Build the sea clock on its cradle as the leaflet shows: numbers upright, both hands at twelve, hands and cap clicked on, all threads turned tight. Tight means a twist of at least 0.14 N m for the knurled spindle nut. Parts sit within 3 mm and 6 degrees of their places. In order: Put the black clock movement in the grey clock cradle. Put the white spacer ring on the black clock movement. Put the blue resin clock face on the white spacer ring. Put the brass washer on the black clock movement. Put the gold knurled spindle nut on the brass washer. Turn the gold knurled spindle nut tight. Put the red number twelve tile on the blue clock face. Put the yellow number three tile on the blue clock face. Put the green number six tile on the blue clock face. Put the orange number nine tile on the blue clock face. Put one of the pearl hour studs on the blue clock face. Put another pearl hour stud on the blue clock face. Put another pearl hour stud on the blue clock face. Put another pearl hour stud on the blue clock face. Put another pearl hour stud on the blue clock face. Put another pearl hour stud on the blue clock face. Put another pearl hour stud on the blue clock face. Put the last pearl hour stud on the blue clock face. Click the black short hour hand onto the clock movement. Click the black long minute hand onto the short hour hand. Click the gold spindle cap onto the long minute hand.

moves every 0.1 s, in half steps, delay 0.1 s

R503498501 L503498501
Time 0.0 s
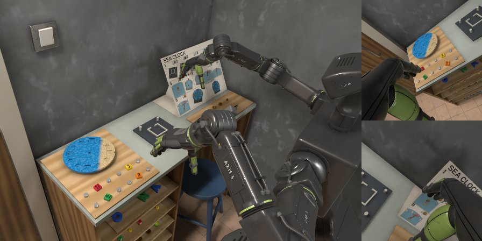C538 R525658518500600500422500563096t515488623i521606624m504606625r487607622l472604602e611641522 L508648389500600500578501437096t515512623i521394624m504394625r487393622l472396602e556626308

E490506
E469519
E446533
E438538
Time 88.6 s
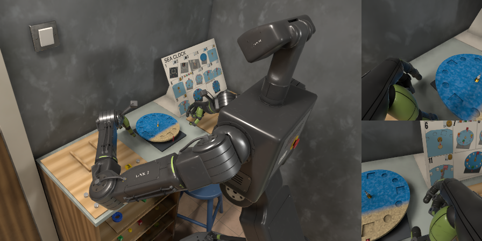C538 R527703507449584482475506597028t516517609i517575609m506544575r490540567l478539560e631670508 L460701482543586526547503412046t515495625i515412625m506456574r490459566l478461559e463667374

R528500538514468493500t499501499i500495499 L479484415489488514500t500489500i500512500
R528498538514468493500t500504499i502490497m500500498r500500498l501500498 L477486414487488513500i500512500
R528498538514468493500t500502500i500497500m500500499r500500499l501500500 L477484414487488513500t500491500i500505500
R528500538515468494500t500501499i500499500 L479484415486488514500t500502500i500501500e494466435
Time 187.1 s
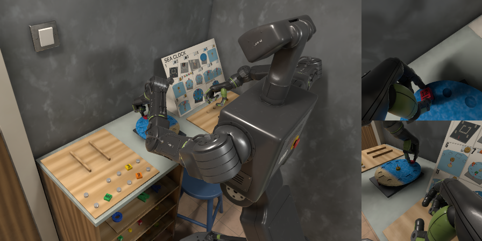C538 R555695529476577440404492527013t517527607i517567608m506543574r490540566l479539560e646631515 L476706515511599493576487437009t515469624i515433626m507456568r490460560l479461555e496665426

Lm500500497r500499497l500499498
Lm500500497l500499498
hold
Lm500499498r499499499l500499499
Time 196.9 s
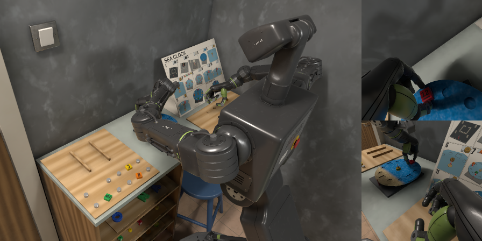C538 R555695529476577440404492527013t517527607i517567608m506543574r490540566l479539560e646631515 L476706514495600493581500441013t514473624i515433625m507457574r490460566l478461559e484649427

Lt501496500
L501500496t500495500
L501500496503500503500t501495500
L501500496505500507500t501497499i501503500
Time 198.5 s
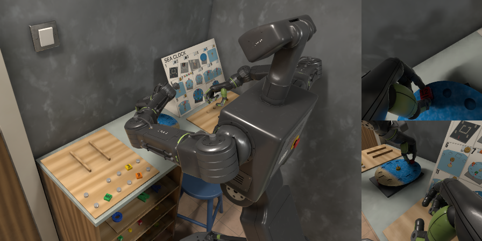C538 R555695529476577440404492527013t517527607i517567608m506543574r490540566l479539560e646631515 L476706514497600507582507443007t514468624i515435625m507456565r490459558l479459553e479653421

hold
L501498498501500498500m500499499r499499499
hold
hold
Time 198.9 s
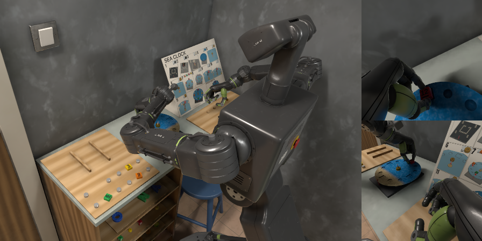C538 R555695529476577440404492527013t517527607i517567608m506543574r490540566l479539560e646631515 L476706514499599513583508444007t515468624i515435625m507456563r490459557l478459551e477655418

L500498497500502500500r500498499
L500498500500506500500
L502500501
hold
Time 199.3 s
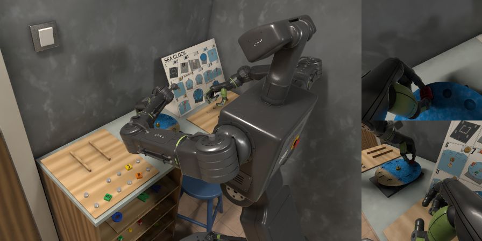C538 R555695529476577440404492527013t517527607i517567608m506543574r490540566l479539560e646631515 L476706514500599513581508443007t515468624i515435625m507455563r490457556l478459551e477655417

L501502498
hold
hold
hold
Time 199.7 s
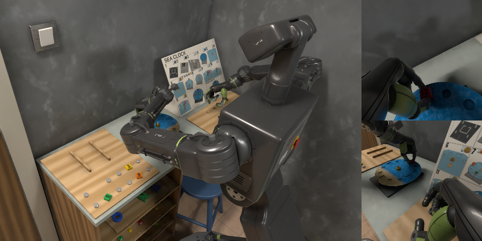C538 R555695529476577440404492527013t517527607i517567608m506543574r490540566l479539560e646631515 L476706514500599513581508442007t514468624i515435625m507455563r490457556l478459551e477655418

L501500496
hold
L501502496
hold
hold
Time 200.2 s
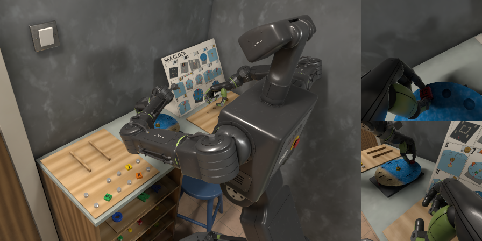C538 R555695529476577440404492527013t517527607i517567608m506543574r490540566l479539560e646631515 L476706514500599513581508442007t514467624i515435625m507455563r490457556l478459551e477655417

Lt500494499i501506499
Lt500501500i500501500
Lt500503500i500498500
Lt500505500i500496500
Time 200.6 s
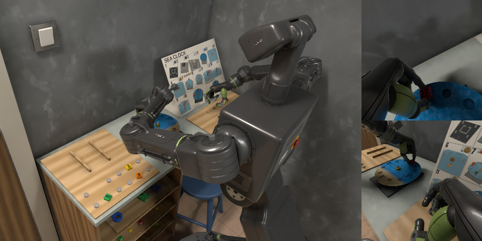C538 R555695529476577440404492527013t517527607i517567608m506543574r490540566l479539560e646631515 L476706514500599513581508442007t514467624i515434625m507455563r490457556l478459551e477655417

L500500497t500510500i500494499m500501503r500501502l500501502
Lt501511501i500495500m500501506r500504503l500501504
Lt501512501i500499500m499500507r500501505l500501503
Lt501509501m499500506r500501503l501501505
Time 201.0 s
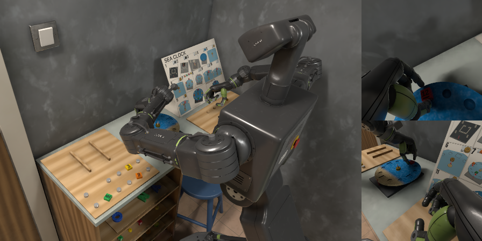C538 R555695529476577440404492527013t517527607i517567608m506543574r490540566l479539560e646631515 L476706514500599513581508442016t514473624i515428625m507456566r490458558l478460553e477655417

Lt501508500m500500505r500499505l501501504
Lm500500502l501501504
L503500497t500506501m500500502
Lt500504501m500500502r500500502
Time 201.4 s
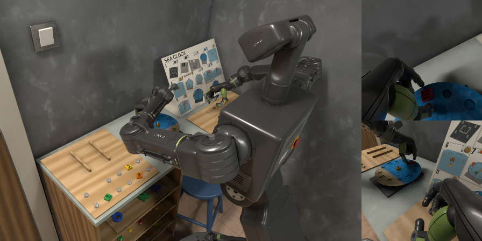C538 R555695529476577440404492527013t517527607i517567608m506543574r490540566l479539560e646631515 L476706514500599513581508442021t515479624i515429625m506457572r490459563l479461558e477655417

Lt500503501
Lt500502501r500501501
Lt500501501r500501501
hold
Lt499500500
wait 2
L500500497t500499500
hold
L498488496
L498468493t500498500e490482500
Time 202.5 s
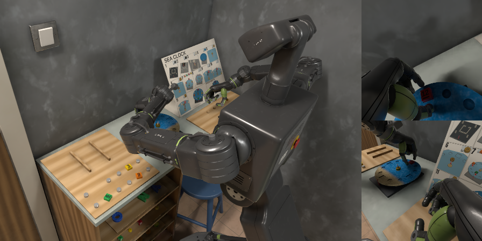C538 R555695529476577440404492527013t517527607i517567608m506543574r490540566l479539560e646631515 L476706514500599513581508442022t515479625i515429625m506457574r490460566l479461559e477655418

L495458475502502501500e475478487
L492464444499506502500
L486478416494508501500
L485492402494510501500
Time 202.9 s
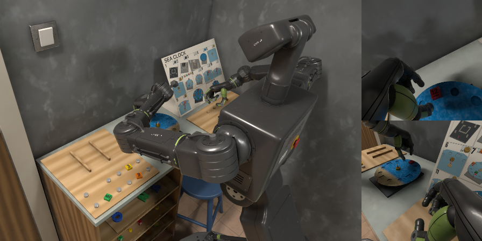C538 R555695529476577440404492527013t517527607i517567608m506543574r490540566l479539560e646631515 L475699508499599513580508441020t515478625i515429625m506457574r490460566l479461559e471651413

L486504398493512499500
L486508398493514499500e457496413
L486506398493514499500
L486506398492512501500
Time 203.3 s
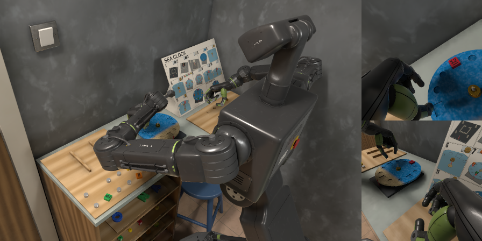C538 R555695529476577440404492527013t517527607i517567608m506543574r490540566l479539560e646631515 L471699487500600509575506434020t515477625i515429625m506457574r490460566l479461559e460652394

L486506398492512501500
L484506396493514499500
L484506396493514499500e486480400
L486506398493512499500e492474403
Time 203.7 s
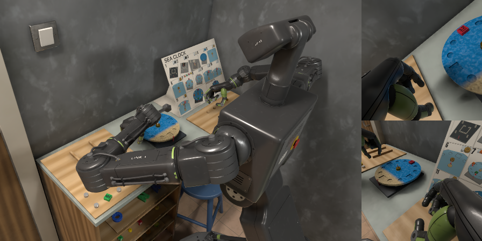C538 R555695529476577440404492527013t517527607i517567608m506543574r490540566l479539560e646631515 L468701465500600504568503427020t515477625i515429625m506457574r490460566l479461559e455650373

L488512405494510501500
L489522419
L491530441
L495536468
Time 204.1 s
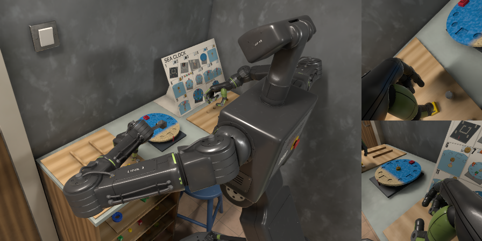C538 R555695529476577440404492527013t517527607i517567608m506543574r490540566l479539560e646632515 L465704445499600500563500422020t515477625i515429625m506457574r490460566l479461559e455647353

L499530489
L500514497
hold
hold
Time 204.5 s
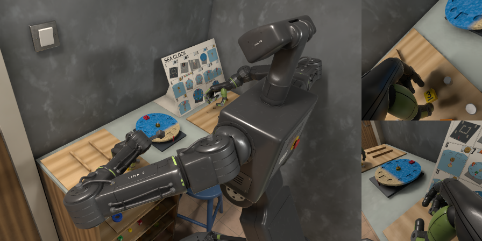C538 R555695529476577440404492527013t517527607i517567608m506543574r490540566l479539560e646632515 L464710441500600500563500422020t515477625i515429625m506457574r490460566l479461559e456649349

hold
hold
hold
Le507514495
Le516534490
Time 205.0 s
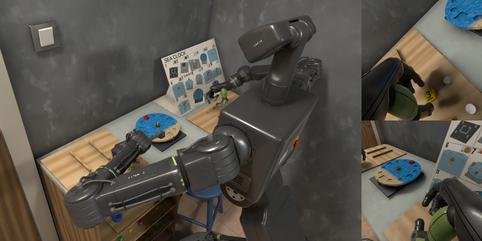C538 R555695529476577440404492527013t517527607i517567608m506543574r490540566l479539560e646632515 L464710441500600500563500422020t515477625i515429625m506457574r490460566l479461559e456649349

Le522546489
Le523548491
Le525548492
L498498499e528548494
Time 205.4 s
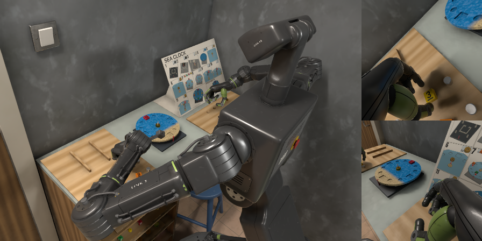C538 R555695529476577440404492527013t517527607i517567608m506543574r490540566l479539560e646632515 L464710441500600500563500422020t515477625i515429625m506457574r490460566l479461559e460657347

L498498499e531548494
Le534548497
Le537550499
Le539552503
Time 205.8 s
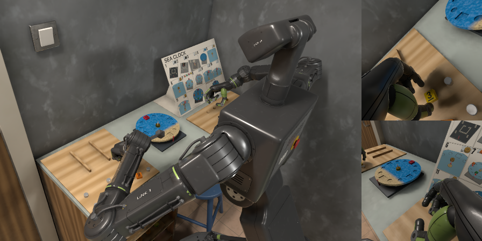C538 R555695529476577440404492527013t517527607i517567608m506543574r490540566l479539560e646632515 L464710441500600500563499422020t515477625i515429625m506457574r490460566l479461559e467667346

L500498497e532540503
hold
hold
hold
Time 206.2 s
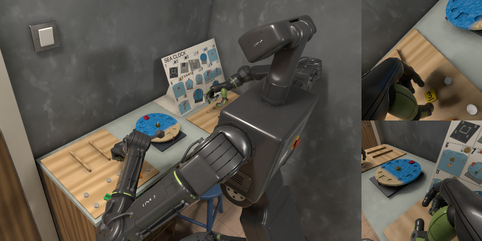C538 R555695529476577440404492527013t517527607i517567608m506543574r490540566l479539560e646632515 L464710441500600499563499422020t515477625i515429625m506457574r490460566l479461559e473675346

L504506498502500501500
L507512498
L507514498
L501514498
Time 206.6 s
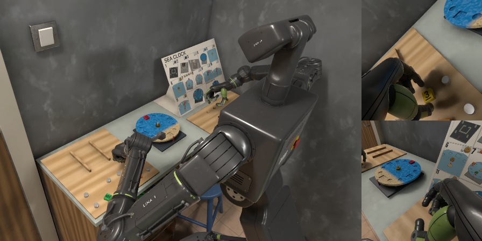C538 R555695529476577440404492527013t517527607i517567608m506543574r490540566l479539560e646632515 L465712441500600500563500422020t515477625i515429625m506457574r490460566l479461559e474676346

hold
hold
hold
Lt500495500i500504500
hold
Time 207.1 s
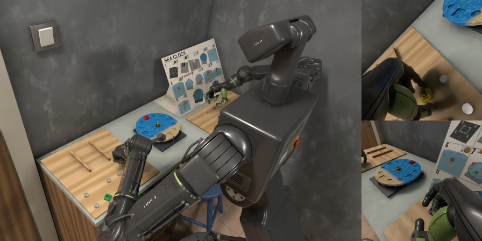C538 R555695529476577440404492527013t517527607i517567608m506543574r490540566l479539560e646632515 L465713441500600500563500422019t515477625i515429625m506457574r490460566l479461559e474676346

Lt500495500i500504500
Lt500495500i500504500
Lt500495500i500504500
Lt500495500i500505500
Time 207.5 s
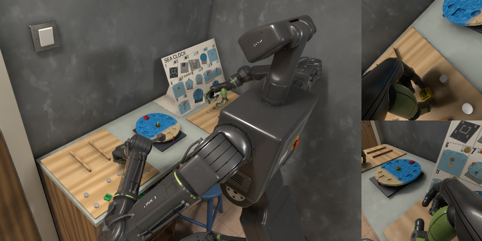C538 R555695529476577440404492527013t517527607i517567608m506543574r490540566l479539560e646632515 L465713441500600500563500422010t515471625i515434625m506457574r490460566l479461559e474676346

Lt500499500i500502500
Lt500495499i500505499
Lt500490497i501509497m500500497r500500497l500500498
Lt501486496i502513496l501500497
L500488497t501487496i502512496m500500497r500500497
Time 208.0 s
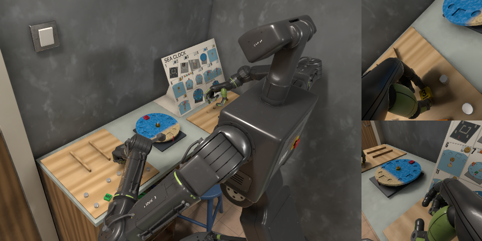C538 R555695529476577440404492527013t517527607i517567608m506543574r490540566l479539560e646632515 L465713441500600500563500422008t515469625i515436625m506457573r490460565l479461559e474676346

L500468497t501486496i502513496m500500497r500500497l501499497
L505448509m500500497r500500497
L517438530m500500497r500500497l500500498
L530448555500496500500m500500497r500500497l500500498
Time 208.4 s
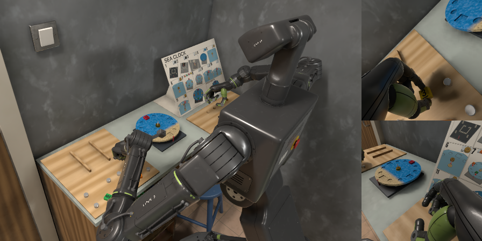C538 R555695529476577440404492527013t517527607i517567608m506543574r490540566l479539560e646632515 L465709441500600500563500422007t515468625i515436625m507456570r490460561l479460556e473675348

L539470576500494500500
L546484586500494500500m500500497r500499498l500499498
L546488589500494500500
L546488589500494500500e519502609
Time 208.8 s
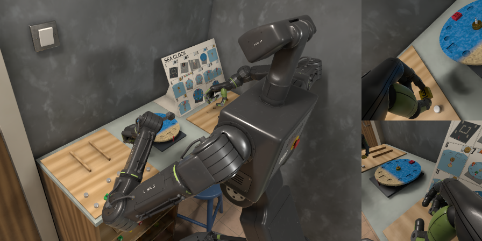C538 R555695529476577440404492527013t517527607i517567608m506543574r490540566l479539560e646632515 L473700458500600500565500424007t515468625i515436625m507456566r490460558l479460553e473679369

L546488586502494501500m500499498r499499499l500499499e523496604
L546488589502494501500e530492602
L546488589500494500500
L546488589500494500500r500499499l500499499
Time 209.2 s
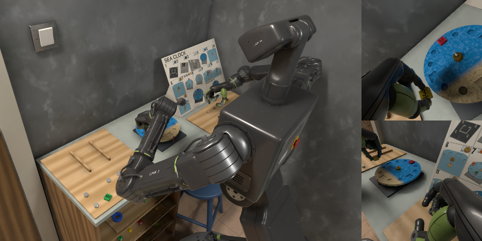C538 R555695529477577440404492527013t517527607i517567608m506543574r490540566l479539560e646632515 L483698478500600500569500427007t515468625i515436625m507455563r490459557l478459552e479679392

L547490588502494501500e539476589
L547494588e527458584
L547502588503496500500e518440582
L544510582501494498500e520436576
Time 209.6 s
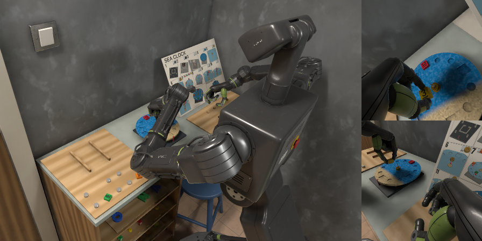C538 R555695529476577440404492527013t517527607i517567608m506543574r490540566l479539560e646632515 L494696498499600499571500430007t515468625i515436625m507455563r490458556l478458551e486673412

L538518573e525442567
L529524553e523458547
L517532530e514474527
L507528511e507488511
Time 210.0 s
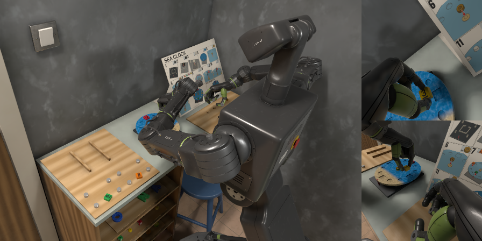C538 R555695529476577440404492527013t517527607i517567608m506543574r490540566l479539560e646631515 L502700514499600499573500432007t515468625i515436625m507455563r490458556l478458551e491661426

Le502496504
L500500497
hold
hold
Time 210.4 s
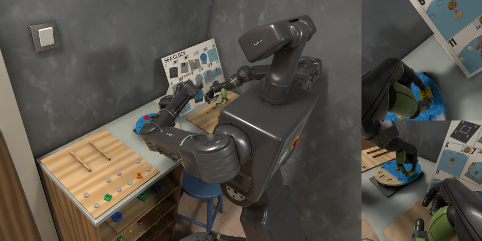C538 R555695529476577440404492527013t517527607i517567608m506543574r490540566l479539560e646631515 L503704516499600500573500432007t515468625i515436625m507455563r490458556l478458551e491659427

hold
hold
L503498497
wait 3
L501498496496496499500
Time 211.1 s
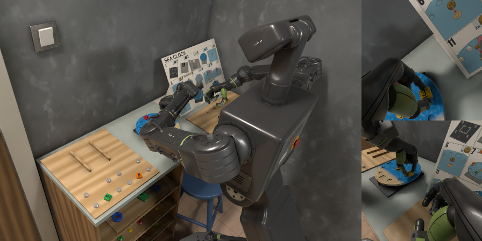C538 R555695529476577440404492527013t517527607i517567608m506543574r490540566l479539560e646631515 L503704516500600500573500432007t515468625i515436625m507455563r490458556l478458551e492660427

L503500497491494498500e513482519
L503502497493496499500
L500504497e502486510
L500506497e498486506
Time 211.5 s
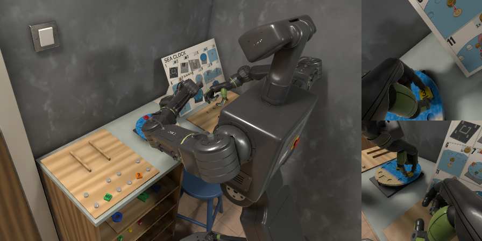C538 R555695529476577440404492527013t517527607i517567608m506543574r490540566l479539560e646631515 L504705516500600496575497434007t515468625i515436625m507455563r490458556l478458551e493657429

L500504497e499488504
hold
hold
hold
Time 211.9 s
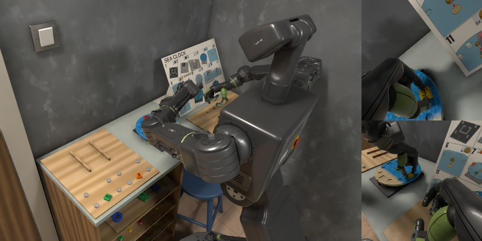C538 R555695529476577440404492527013t517527607i517567608m506543574r490540566l479539560e646631515 L504706516500600496575497434007t515468625i515436625m507455563r490458556l478458551e492655429

L501496496t503486496r500499500
L501492496e498488506
L498492496502500501500e493484505
L498496496503500503500e493488502
L498502496e497494500
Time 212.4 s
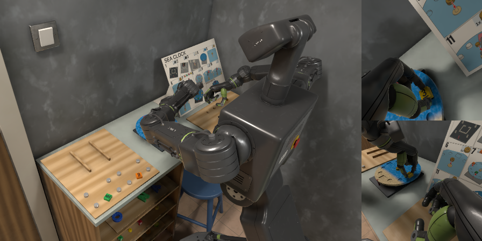C538 R555695529476577440404492527013t517527607i517567608m506543574r490540566l479539560e646631515 L503705515500600496575497434007t516468625i515436625m507455563r490457556l478458551e491654429

L500502497
hold
L500500497
Lt500486496
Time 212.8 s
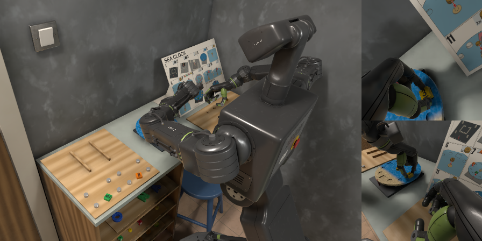C538 R555695529476577440404492527013t517527607i517567608m506543574r490540566l479539560e646631515 L503706515499600497575498434007t516468625i515436625m507455563r490457556l478458551e490653429

hold
L500498497500502500500
L501498498497506503500
L501498498495510506500
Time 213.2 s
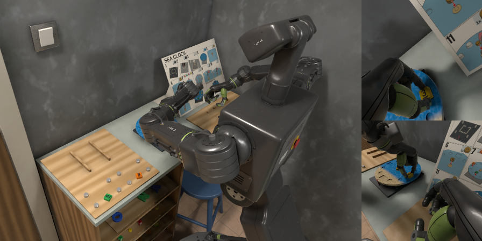C538 R555695529476577440404492527013t517527607i517567608m506543574r490540566l479539560e646631515 L503706515499600497575498434007t515468625i515436625m507455563r490457556l478458551e490653429

L501498498496508505500
L501500498
hold
hold
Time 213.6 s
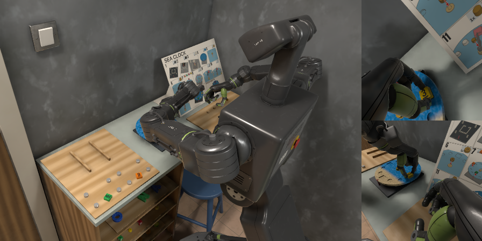C538 R555695529476577440404492527013t517527607i517567608m506543574r490540566l479539560e646631515 L503706515496600494572499430007t515468625i515436625m507455563r490457556l478458551e491652430

Lt501493498i501506498
Lt500501500i500501500
L500498497t500502500i500498500
Lt500504500i500496500
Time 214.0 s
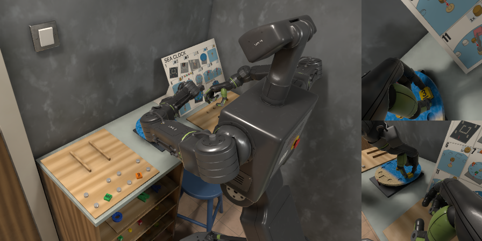C538 R555695529476577440404492527013t517527607i517567608m506543574r490540566l479539560e646631515 L503706516496600494572499430009t515470625i515436625m507455563r490457556l478458551e491652430

Lt500508500i500492500m500500502r500501502l500501501
Lt500509499i500491500m500501506r500500504l501503503
Li500491500r500501504l500502504
Lt500501500m499500506r500502506l501501506
